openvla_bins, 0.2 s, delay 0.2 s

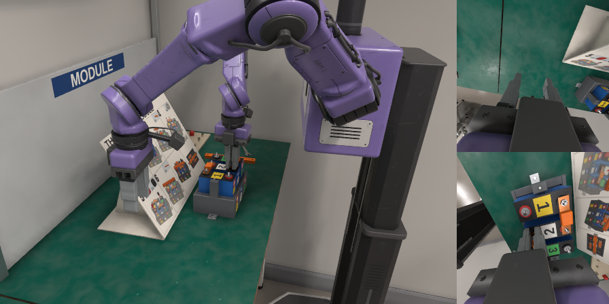R 10 34 1076, -2 90 43, -95 -16 28, 9. L -189 95 758, -3 90 44, 18 -42 89, 46. Base. Camera 1435, 3 -90 -44

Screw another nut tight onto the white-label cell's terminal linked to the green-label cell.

128 128 129 127 155 142 0 128 128 128 128 128 128 124 128 128 128
